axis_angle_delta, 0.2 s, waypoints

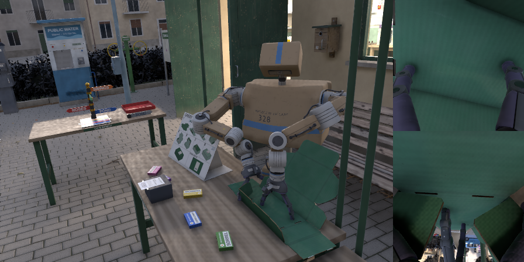R 386 25 50, 32 48 -82, -84 55 -1, 126, tips 0 -100 127, 0 96 133. L 455 131 55, 1 0 -100, -25 -97 0, 126, tips 0 74 146, 0 -75 146. Base. Camera 1495 508 800, -76 -56 -33, -56 82 -8

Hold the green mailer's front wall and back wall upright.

right position: 0.8 0.8 0.7; rotation: 0.12 0.18 -0.98 2.4; thumb: 0.0 1.0 0.7; index: 0.0 -2.0 1.1
left position: -0.4 -0.1 -1.1; rotation: 0.22 0.49 -0.84 0.9; gripper: 11.6; thumb: 0.0 -0.8 0.3; index: 0.0 2.1 0.6
base: 0.0 0.0 0.0
